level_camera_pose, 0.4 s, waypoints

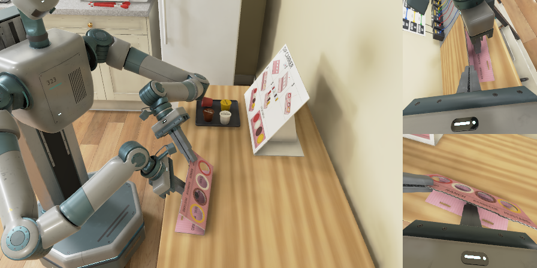R -9 815 666, 64 76 9, 13 0 -99, 0. L -17 742 760, 53 59 -61, -70 71 9, 2. Base. Camera 834, 1 64 77, 100 -2 0
R498704417564576509513500401000 L496685440553559439430571509002 B500500500

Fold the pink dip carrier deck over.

R498707416564577508513500401000 L498684440553558438432572509000
